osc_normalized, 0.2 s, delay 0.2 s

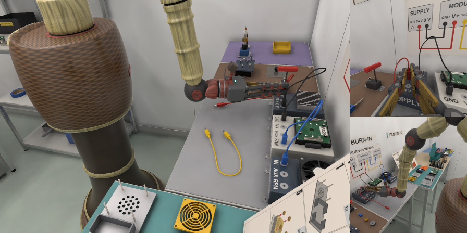R 714 -236 105, 99 -10 -6, -10 -100 1, 11. Base. Camera 351 -932 541, 1 81 -58, 99 -8 -10

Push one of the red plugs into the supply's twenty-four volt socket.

[0.003, 0.005, -0.029, 0.000, 0.000, 0.000, 1.00, 0.000, 0.000, 0.000]
